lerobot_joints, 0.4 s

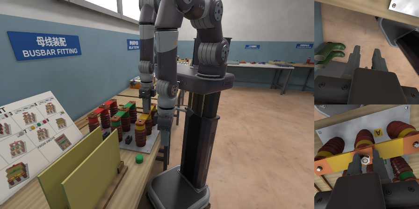R joints -39 25 35 115 4 3 -96, 280 -11 1019, 1 1 -100, 77 64 2, 25. L joints 8 33 35 115 4 -4 -57, 324 228 983, 0 0 -100, -70 -72 0, 27. Torso joints 897. Base. Camera 618 631 1351, -49 -78 -39, -85 53 1
{"right_j1.pos": -38.6, "right_j2.pos": 25.5, "right_j3.pos": 35.4, "right_j4.pos": 115.0, "right_j5.pos": 4.3, "right_j6.pos": 3.1, "right_j7.pos": -95.6, "right_grip.pos": 27, "left_j1.pos": 8.0, "left_j2.pos": 33.3, "left_j3.pos": 35.3, "left_j4.pos": 115.0, "left_j5.pos": 4.4, "left_j6.pos": -3.5, "left_j7.pos": -56.6, "left_grip.pos": 29, "t1.pos": 896.8, "forward.pos": 0.0, "left.pos": 0.0, "turn_left.pos": 0.0}

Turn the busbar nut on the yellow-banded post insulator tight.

{"right_j1.pos": -38.4, "right_j2.pos": 23.9, "right_j3.pos": 37.8, "right_j4.pos": 113.5, "right_j5.pos": 6.5, "right_j6.pos": 3.5, "right_j7.pos": -139.4, "right_grip.pos": 10, "left_j1.pos": 8.1, "left_j2.pos": 33.2, "left_j3.pos": 35.3, "left_j4.pos": 114.9, "left_j5.pos": 4.0, "left_j6.pos": -3.4, "left_j7.pos": -56.3, "left_grip.pos": 29, "t1.pos": 896.7, "forward.pos": 0.1, "left.pos": 0.0, "turn_left.pos": 0.0}
